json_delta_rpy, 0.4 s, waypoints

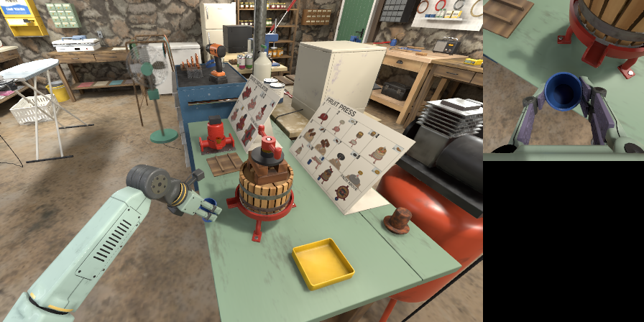R 620 305 60, 54 -20 -82, -36 -93 -1, 53. Base. Camera 237 33 565, 75 31 -58, 38 -92 0

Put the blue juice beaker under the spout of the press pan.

{"arm": {"position": {"x": -8.9, "y": -11.4, "z": -2.6}, "rotation": {"roll": -0.1, "pitch": 0.4, "yaw": -0.5}, "grip": 0.37}}
